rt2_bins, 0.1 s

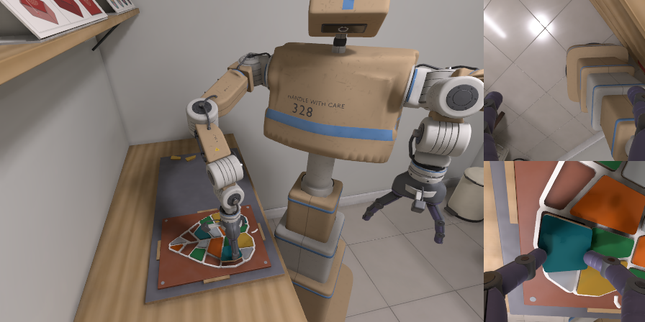R 419 -149 64, 0 0 -100, -74 -67 0, 38, tips 0 -27 146, 0 28 147. L 324 262 284, 0 0 -100, 0 -100 0, 126, tips 0 75 146, 0 -74 147. Base. Camera 868 157 753, -72 -42 -55, -49 87 -3

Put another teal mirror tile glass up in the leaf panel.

0 128 129 126 128 128 129 208 128 128 128 128 128 128 128 128 128 128 128 128 0 128 128 128 128 128 128 128 128 128
